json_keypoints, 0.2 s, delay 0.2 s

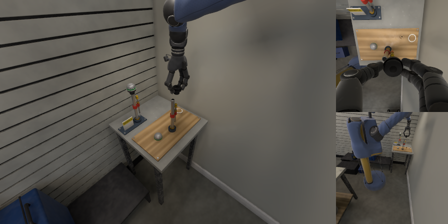R 779 98 1086, 1 -1 -100, 83 -56 1, 43, tips 0 -32 176, 15 33 178, -15 33 178. Base. Head 11 40. Camera 140 15 1463, 75 15 -65, 20 -98 0
{"arm": {"points": [777.4, 98.7, 1206.3, 752.8, 115.8, 1085.9, 804.7, 80.3, 1086.7], "thumb": [0.0, -32.1, 176.1], "index": [15.2, 33.2, 178.0], "middle": [-15.2, 33.2, 177.9]}, "base": [0.0, 0.0, 0.000], "head": [0.200, 0.702]}

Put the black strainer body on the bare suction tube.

{"arm": {"points": [757.5, 114.4, 1219.8, 736.9, 126.0, 1099.8, 778.1, 101.2, 1099.9], "thumb": [0.0, -19.4, 172.6], "index": [15.2, 23.1, 175.9], "middle": [-15.2, 23.5, 175.9]}, "base": [0.1, 0.0, 0.000]}
